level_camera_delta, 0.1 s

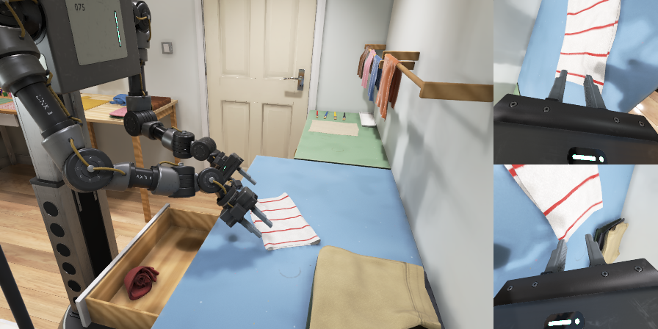R 50 554 751, 74 65 -16, 67 -74 8, 34. L 11 540 974, 77 57 -28, -62 77 -14, 31. Base. Camera 1410, 0 42 91, 100 0 0

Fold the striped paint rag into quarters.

R491496499506511502500 L514479500498502490500 B500500500
